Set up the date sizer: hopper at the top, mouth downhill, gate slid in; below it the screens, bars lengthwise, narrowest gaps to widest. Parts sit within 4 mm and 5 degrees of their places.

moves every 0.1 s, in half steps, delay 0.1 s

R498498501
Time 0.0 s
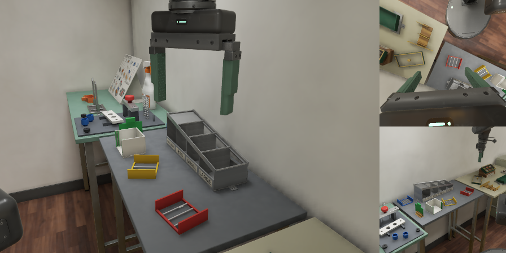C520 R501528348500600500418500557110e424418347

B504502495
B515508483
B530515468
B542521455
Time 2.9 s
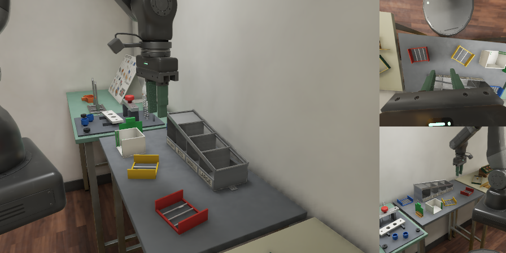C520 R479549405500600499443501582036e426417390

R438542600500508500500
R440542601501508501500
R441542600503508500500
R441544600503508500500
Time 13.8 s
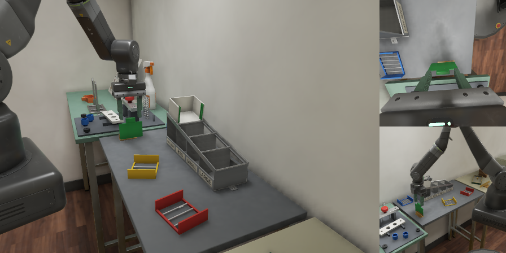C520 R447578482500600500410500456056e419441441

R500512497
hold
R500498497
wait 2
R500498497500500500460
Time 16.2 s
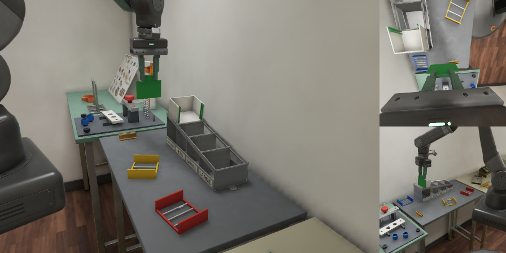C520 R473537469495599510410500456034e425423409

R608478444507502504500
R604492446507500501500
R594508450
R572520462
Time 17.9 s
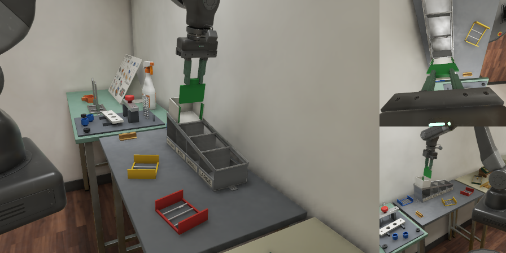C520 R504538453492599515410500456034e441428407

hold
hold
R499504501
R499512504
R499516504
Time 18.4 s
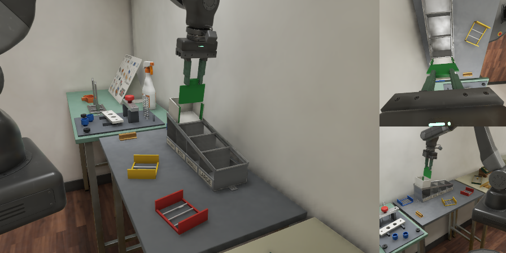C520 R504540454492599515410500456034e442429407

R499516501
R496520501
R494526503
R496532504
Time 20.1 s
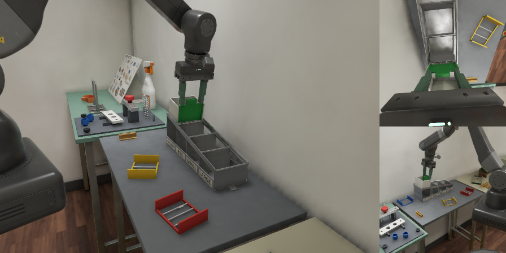C520 R503555456492599515410500456057e447434414

hold
R500488497
R500470494
R493456496500504497500
R477450503499514499500
R457458525496532499500
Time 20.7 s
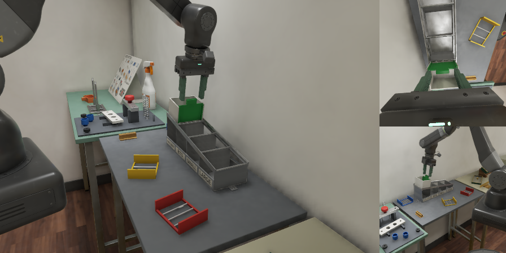C520 R502549456494599515409501459057e442430411

R442476558496552499500
R434500582493566499500
R440520587492574500500
R453534589492578500500
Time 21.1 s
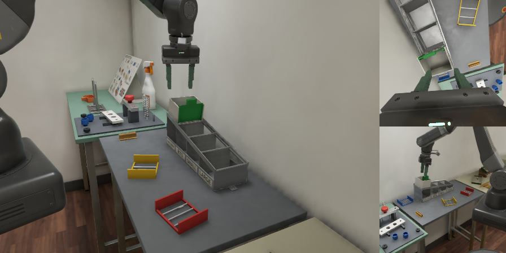C520 R490545469500599512400500497057e434430417

R463542585491580503500
R471552582493580504500
R478560580494580503500
R487570581496578504500
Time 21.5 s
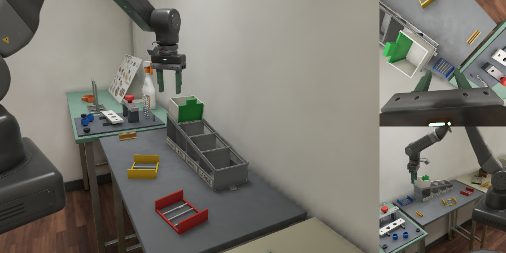C520 R483556487503600504415500553057e433440433

R498580581497576506500
R511584574497564506500
R519580562499544504500
R522566545500526503500
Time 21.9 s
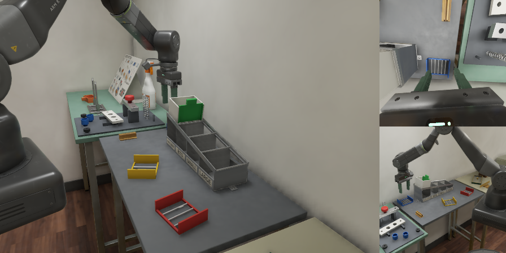C520 R483573504501600500451501587057e438459449

R518546527
R511526514
hold
hold
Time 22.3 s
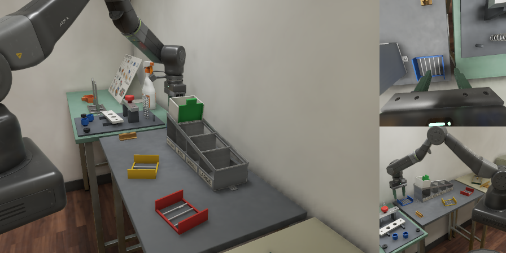C520 R486582510500600499458500591057e440466454

hold
hold
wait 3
R501498499
hold
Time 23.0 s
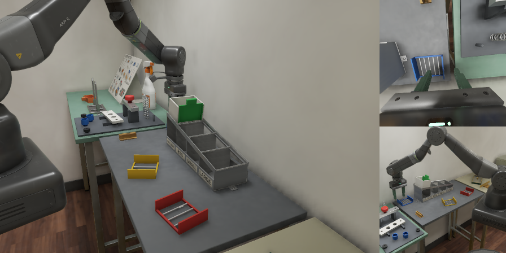C520 R486582510500600500458500591057e440466453

R501498496
hold
hold
R500512500500500500479
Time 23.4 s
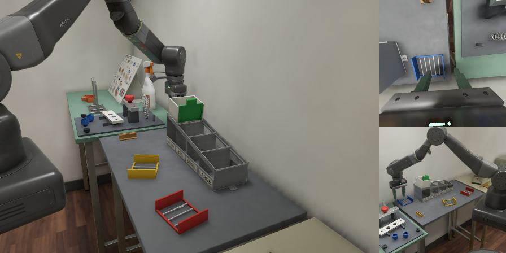C520 R487582510500600500458500591057e440466453

R500528500
R500540500
R501540499
R501534499
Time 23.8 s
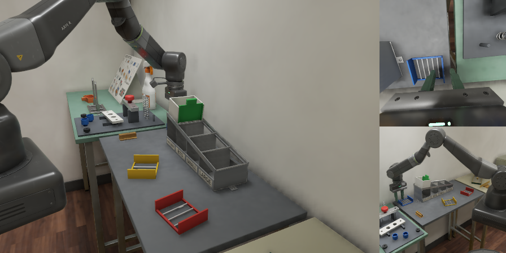C520 R487590510500600500458500591036e442471456

R500526497
R499512499
hold
hold
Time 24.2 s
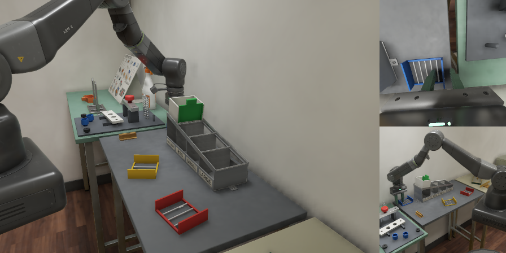C520 R487593510500600500458500591036e442473457

hold
hold
R500498497501500499464
hold
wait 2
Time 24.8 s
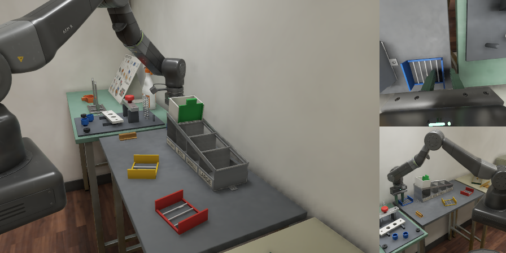C520 R487593510501600500458500591016e442473457

hold
hold
R499486496
R496466493
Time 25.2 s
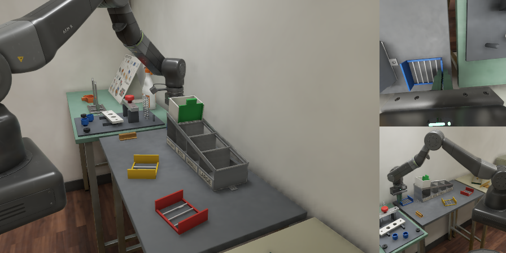C520 R487593510500600500458500591003e442472456

R490438484500488500500
R483412474501470499500
R479394464504450496500
R478386455504436496500
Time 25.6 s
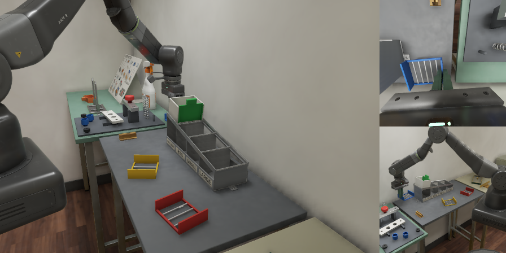C520 R484576506502600502440499580003e437458449

R481386449504428496500
R482390445506422494500
R482394439507420496500
R484400432509420497500
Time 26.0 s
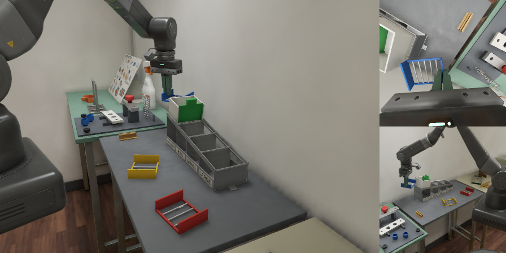C520 R479552494503600508407500536003e431438432

R489406424507420499500
R492410415507420499500
R495416407507426501500
R498424395507434501500
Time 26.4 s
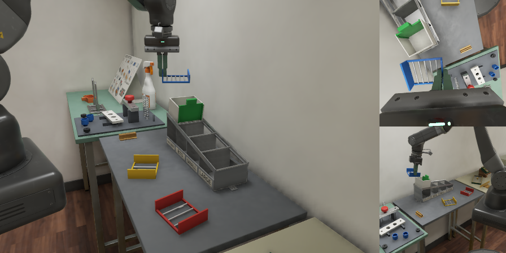C520 R478533477497599515402500479003e425424412

R505440388504450501500
R514458380501474501500
R524486379499490501500
R532514381
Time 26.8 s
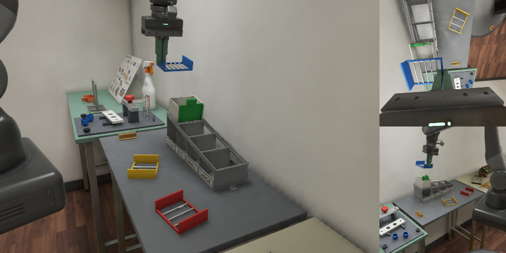C520 R480524452492598516410500456003e422418395

R540546398
R546578421
R546602452
R544614485
